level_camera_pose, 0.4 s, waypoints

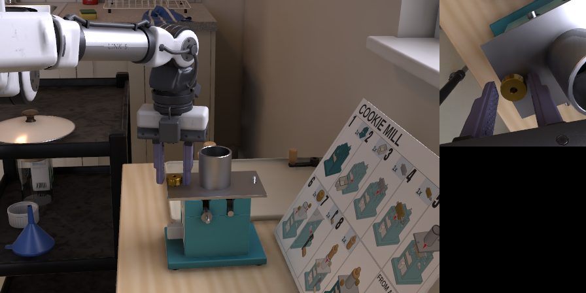R -70 407 935, 0 100 1, 100 0 -9, 34. Base. Camera 554, 1 35 94, 100 -2 0
R482602484500600501600500491034 B500500500

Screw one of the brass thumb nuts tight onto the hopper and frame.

R482602484500600501570499572034 B499500500
